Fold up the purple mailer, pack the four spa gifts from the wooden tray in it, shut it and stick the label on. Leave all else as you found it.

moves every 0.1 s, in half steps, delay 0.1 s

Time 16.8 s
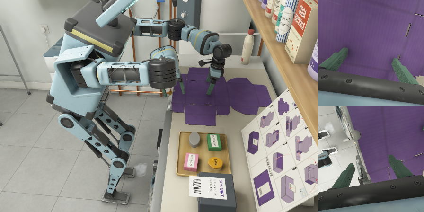C538 R512684511526596497596473489084e496610439 L557687531478598502512500599110e515625584

R516514497
R516504499500500500490
R508494499
R501484502499500498487
R498476501
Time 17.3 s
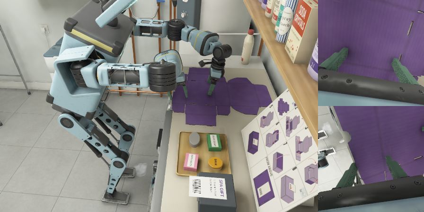C538 R516687510527596497596473489071e496612438 L558687531479598501512501599110e515626584

R503470501500502500486
R506468500
R517466501502500499489e494476496
R527466498501500497500
R537466497500502494490
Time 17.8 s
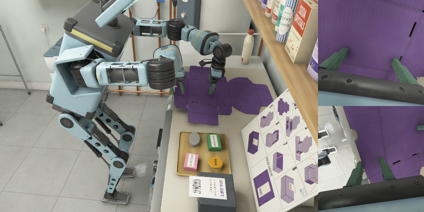C538 R516680510525597497596475489037e495608437 L559687531480598500510502599110e515626585

R547470495499502490500
R549476497501500489492
R549486495500500487500
R549498495498502488500
R549508495
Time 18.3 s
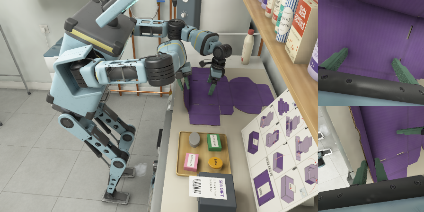C538 R525674509531595497594469489021e495604437 L559687531480598501510501599110e515626585

R546512494
R540518493
R532520494
R522518497
R510510499499500498503
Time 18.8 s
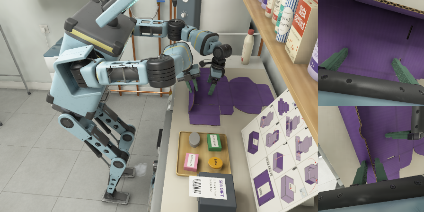C538 R536676508533594496594466489020e496607438 L558687531480598501511501599110e515626585

R486492502501500502500
R461478504502500512495e494478496
R441484506505500534500e497490497
R433496509508500550490
R446512509504500518500
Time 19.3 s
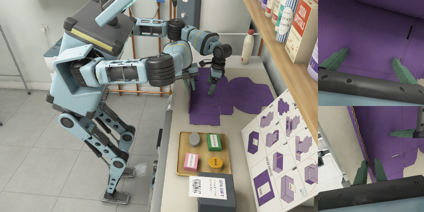C538 R529674509522597497597478489019e495606437 L558687531480598501511501599110e515625584

R466516505496500474494
R482512502495500470500
hold
R496508499
hold
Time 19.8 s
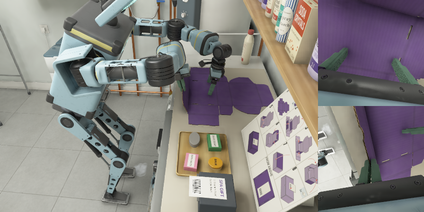C538 R522676510528596497595472489004e495605437 L558687531480598501511501599110e515625584

hold
L498498501
R494508500 L496486501
R482508504 L486478502
R465508507 L473476509
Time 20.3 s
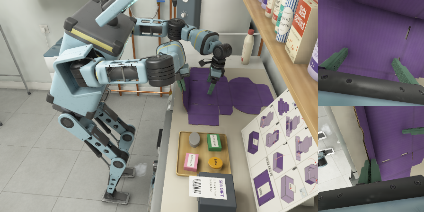C538 R521676510528596497595472489004e495605437 L557686531479598502512500599110e515625584

R438508516 L454486515
R417508523 L438496518
R407506526e507490527 L428500519e498490566
R407506526 L426500519
R417506523 L434500517
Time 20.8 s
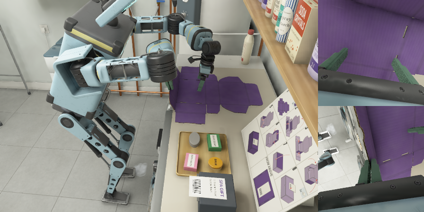C538 R504676515528596497595472488005e496603441 L542683535480598503512500599110e516622598

R432506518 L448500515498500501500
R453508511 L467500509
R473506507499500504516 L483500506
R490504501 L494502502
hold
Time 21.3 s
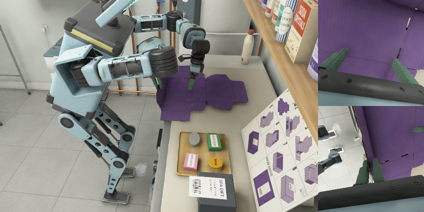C538 R491677518527596497596473488018e498603448 L532683538480598502512500599110e514622607

hold
R499494498
R500466481
R504440461503500501512
R512446439517506507500e453488387
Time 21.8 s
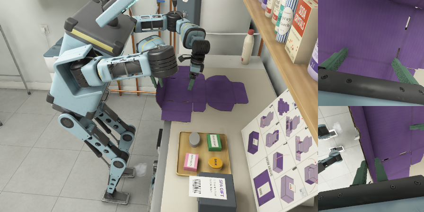C538 R491672515526597497596474488023e497601446 L532683538479598502512500599110e514622607

R524466425532514515513e430518348 L497498497501500497500
R536482421542520520500 L482496489499500490500
R545490425545524521512 L463496483498498482500
R555494436545524523500 L439498492496498474500e495478523
R569496446547524523511 L422500504497500470500
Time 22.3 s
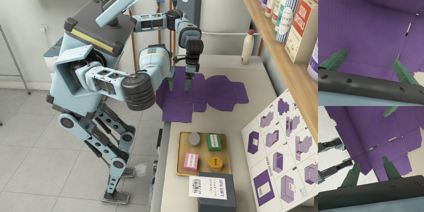C538 R500665496512596526595497468055e477608410 L527682536489599501511500599110e514620609

R579498460547524521500 L417504510495500466500
R589502469547524521511 L421510509495500464500
R594504478547522521500e491540492 L441516506496500468500
R596508484547524521503 L461518504496500474500
R596514492547524521500 L482518502496500482500
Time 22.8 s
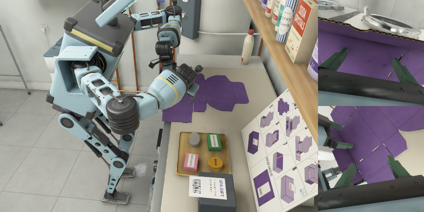C538 R523665487503577563583534455081e465622398 L507685538520598498511500599110e513616613

R593522495547524521500 L492516501499500490500
R588532499547524521500 L497512499
R580542501544522519500 L500510500
R560544504537520516500 L500510500
R540536506527514512500 L500508500
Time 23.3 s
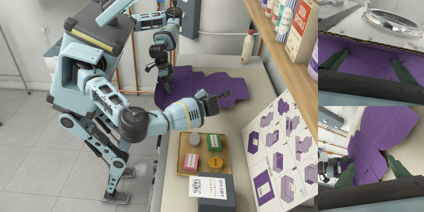C538 R546673487507545589563567461081e472638404 L506688538527596497511500599110e514618611

R518520505514508506500
R505506503
hold
hold
R503504522500498500500
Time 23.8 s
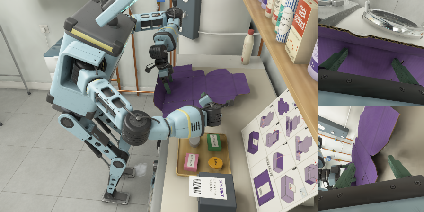C538 R550677487510537592558573464081e473645408 L506689538527596497510500599110e514619611

R508508546
R509508568
R509504573e531498530 L500498500
R506496557 L498488494
R503494535 L501478489501498502500e501480489
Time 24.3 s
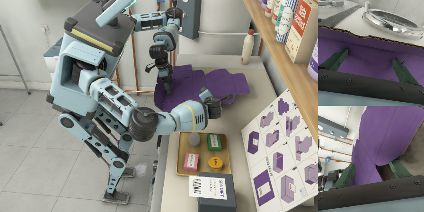C538 R551678502509537592558573465081e478646414 L505689538527596497511500599110e514619611

R500496515 L524470488
L552468492
L582480493
L598494492
L574518495502500499500
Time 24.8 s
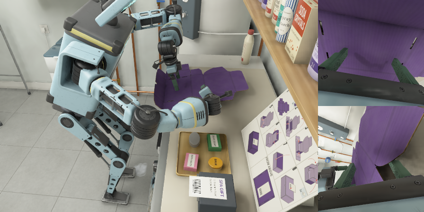C538 R552678505510537592558573464081e480645415 L518682535526597497510500600110e513614611

R500498500500498500495 L541532497e503512491
R496494501500494494500 L514534498
R490490501500490487487 L504524499
R485480500500486479500 L502518499
R477474501500482475485 L500516500
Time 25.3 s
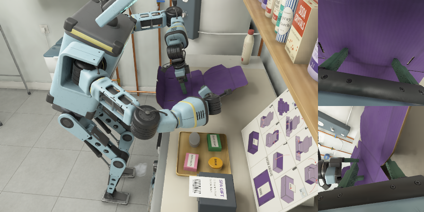C538 R550676505507537593565569467066e480645415 L526687534526596496510501599109e514617611

R469472502501478470500
R461480502501476470484
R459492503499478471500
R459504505499478471487
R464516505500478473500
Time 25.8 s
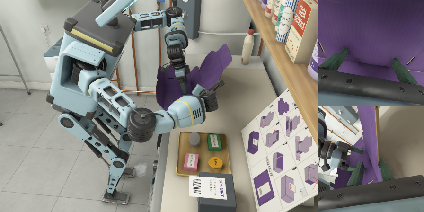C538 R542671504500536593586548481030e477645412 L526687534526596496510501599109e514617611

R472524505501480477485
R485532505
R494540506497492503489 L500512500
R494540508 L502502499
L501486504501500502478
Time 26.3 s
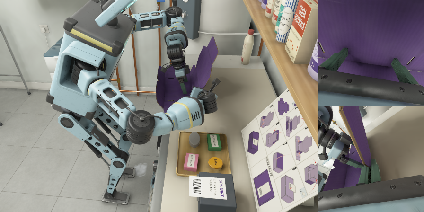C538 R541672504497534594593535490003e476648412 L526687534526596496510501599109e514617611

L496452520494500506500
L489426544485500511460
R488534508 L490444575478502516460
R498534507 L493476597473502519460e435512637
R512534505 L505494606471502520460e418522638
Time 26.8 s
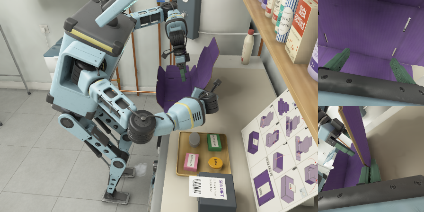C538 R542672504497534594593536490002e477649413 L525675546517597484511515598093e508614627

R526530502 L517496604471504520460e414530618
R538522500 L522500602471504520460e414528597
R550514499 L519502599469504521460e420524576
R555504495 L500508586471504520460
R547506495 L471524568471504520472
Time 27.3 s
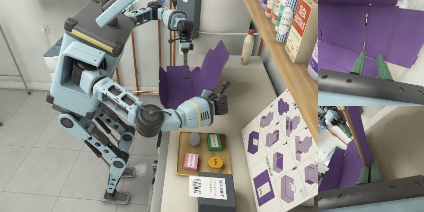C538 R552676504493536593592538492003e484649421 L529675574499590456508544589021e485621657

R538500494 L440532536476502516500
R524500496501502497500 L423542508483502512500
R512502498 L429540487492502507500
L448530481
L472516486
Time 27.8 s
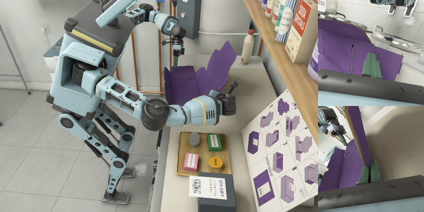C538 R558676503494536593592538491003e489648429 L513683579489581442504559581000e469627667

hold
hold
hold
L512484492507498496520
L523468480514496491540
L538460461521494487500e559476466
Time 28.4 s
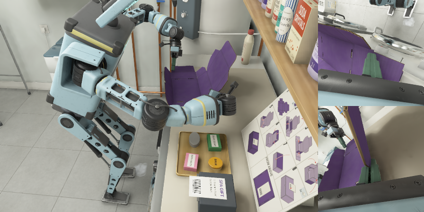C538 R559676503494536593592538491003e489648429 L512683577490582443504557582002e470627667

L549462442527492485540
L552474427529492484531
L550492419530492482537
L548500415530492482500
L546502416528492483528e588470383
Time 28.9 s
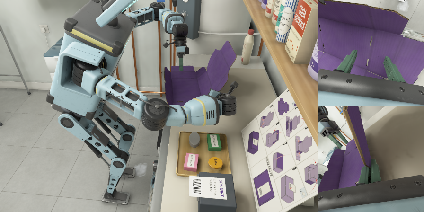C538 R559676503494536593592538491003e489648429 L523676561505593465505535594074e492621651

L544506416528492483500
L541512418529492480514
L531530421530492482500
L522544430526492483500
L509546457515496489500e520508424
